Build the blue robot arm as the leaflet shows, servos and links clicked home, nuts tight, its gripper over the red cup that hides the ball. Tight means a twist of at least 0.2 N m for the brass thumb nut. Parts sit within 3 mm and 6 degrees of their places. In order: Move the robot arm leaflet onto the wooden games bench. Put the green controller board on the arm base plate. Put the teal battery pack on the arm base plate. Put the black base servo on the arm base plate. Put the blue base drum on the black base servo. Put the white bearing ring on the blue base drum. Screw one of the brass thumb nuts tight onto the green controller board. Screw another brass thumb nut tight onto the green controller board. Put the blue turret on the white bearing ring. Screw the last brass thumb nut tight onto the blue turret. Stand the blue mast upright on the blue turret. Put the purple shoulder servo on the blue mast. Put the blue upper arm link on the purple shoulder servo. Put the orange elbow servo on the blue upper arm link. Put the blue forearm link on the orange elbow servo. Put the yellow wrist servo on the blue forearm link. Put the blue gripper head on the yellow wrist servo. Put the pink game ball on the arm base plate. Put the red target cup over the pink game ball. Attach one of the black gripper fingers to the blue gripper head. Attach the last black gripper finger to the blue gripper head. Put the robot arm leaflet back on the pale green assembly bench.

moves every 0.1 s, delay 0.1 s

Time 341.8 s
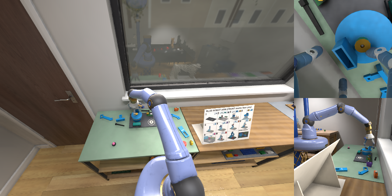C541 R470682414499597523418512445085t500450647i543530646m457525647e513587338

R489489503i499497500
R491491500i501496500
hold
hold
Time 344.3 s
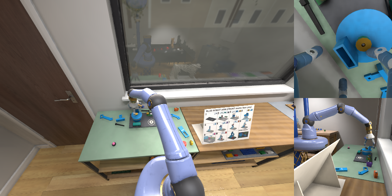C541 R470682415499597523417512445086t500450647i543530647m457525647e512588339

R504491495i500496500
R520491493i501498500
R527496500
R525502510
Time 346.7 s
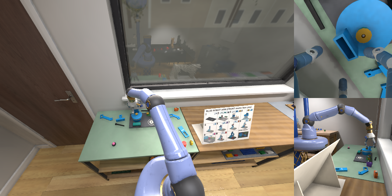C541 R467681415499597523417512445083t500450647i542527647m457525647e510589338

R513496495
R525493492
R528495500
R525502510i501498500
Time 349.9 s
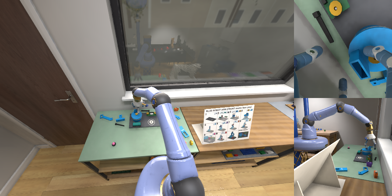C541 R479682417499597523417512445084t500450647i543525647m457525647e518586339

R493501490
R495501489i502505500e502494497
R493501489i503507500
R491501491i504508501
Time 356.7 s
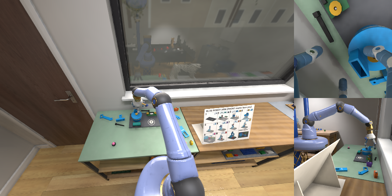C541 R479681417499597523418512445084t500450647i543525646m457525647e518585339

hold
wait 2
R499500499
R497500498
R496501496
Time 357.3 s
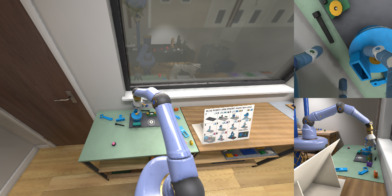C541 R479682417499597523417512445084t500450647i543525646m457525647e518587340

R496501496
R496501496
R496501495i502504501
R497501494i503506501
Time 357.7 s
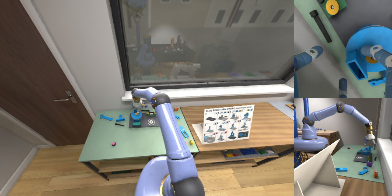C541 R478682416499597523418512445081t500450647i541520646m457525647e517586339

R498500493i504508501
R497501494i503508501
R496501494i502509500
R495500494
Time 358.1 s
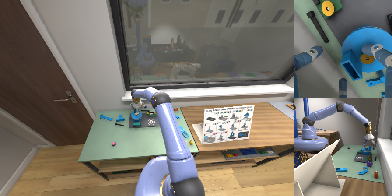C541 R477682413499597523418512445083t500450647i545522647m457525647e517584338

R495499496i499508500
R494499497i498506500
R494499498i497503500
R495500498i497500500
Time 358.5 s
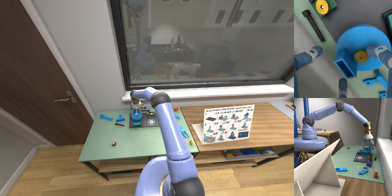C541 R475683411499597523418512445087t500450647i546530647m457525647e516583338

R495500499i497499500
R495500500i498495500
R495500502
R495500503i500496500
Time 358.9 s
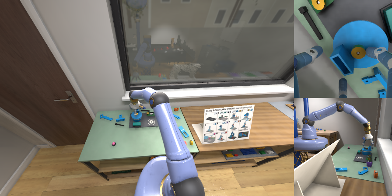C541 R473683411499597523417512445085t500450647i543529647m457525647e515584337

R495499503i499497500
R496500504i498496500
R497500505
R498500505
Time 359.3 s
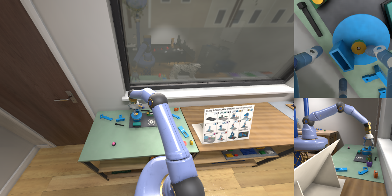C541 R471683412499597523417512445086t500450647i545527647m457525647e513586338

R499500506i496496499
R501500507i495496499
R501499507i494495499
Ri494494500
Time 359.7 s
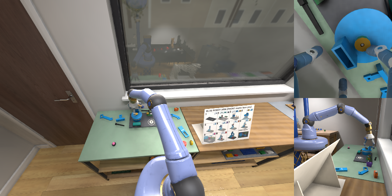C541 R470683414499597522417512445086t500450647i546528646m457525647e513588339

R502500502i495493500
R502500501i496493500
Ri497493500
hold
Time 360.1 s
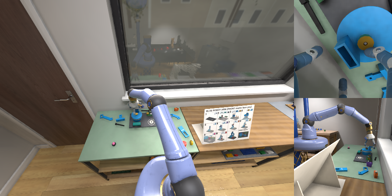C541 R470682415499597523417512445084t500450647i542527646m457525647e512589339

hold
R495493500i499493500
R490488500i500493500
R492490500i501497500
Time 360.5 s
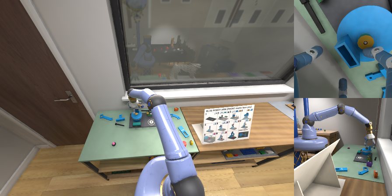C541 R469681415499597523417512445082t500450647i541523646m457525647e512589339

Ri502503500
Ri502505500
hold
R502500499i501503500
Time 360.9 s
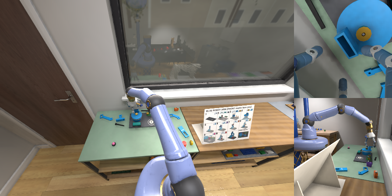C541 R467679415499597523417512445083t500450647i542523646m457525647e511589338

R513499495
R525498492
R528500500
R525504510
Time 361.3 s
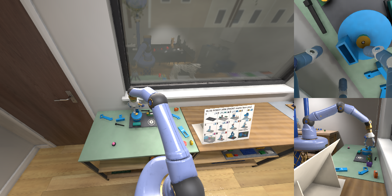C541 R472679414499597523417512445083t500450647i543525646m457525647e515584338

R514507511
R505508506
R500505502
hold
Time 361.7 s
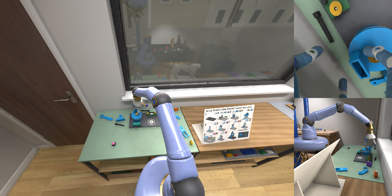C541 R479681417499597523418512445084t500450647i543525646m457525647e518586339

hold
hold
R499500499
R498501498
R497501496
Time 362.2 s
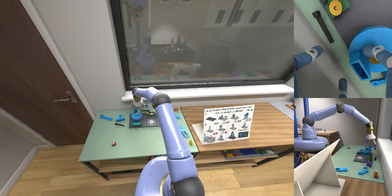C541 R479682417499597523418512445084t500450647i543525646m457525647e518587340

R496501496
R495500496
R496500495
R497500494i501504500
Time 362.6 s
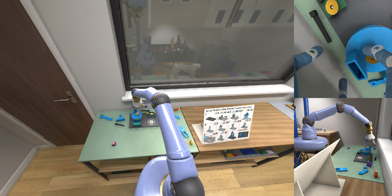C541 R478682416499597523418512445083t500450647i543522646m457525647e517586339

R498500493i502506500
R497500493i502507501
R496500494i502508501
R496500494i502508500
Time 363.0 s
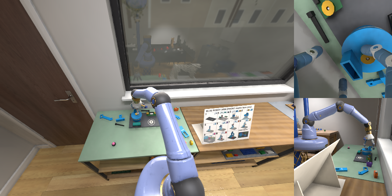C541 R477683413499597523418512445082t500450647i543520646m457525647e517584338

R495500495i501509500
R493499496i499509500
R494499498i497505500
R495500499i497502500
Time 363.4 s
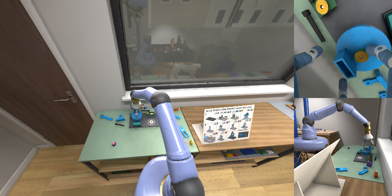C541 R475683411499597523418512445087t500450647i547529647m457525647e516583338

R495500499i498497500
R495500500i499495500
R495500501i499495500
R495500502
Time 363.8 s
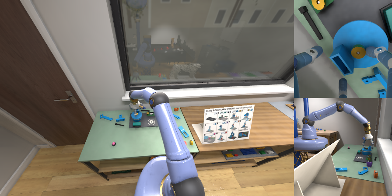C541 R473683411499597523417512445085t500450647i544528647m457525647e515584337

R495499503i498497500
R496500504
R497500506
R498500506i496497500
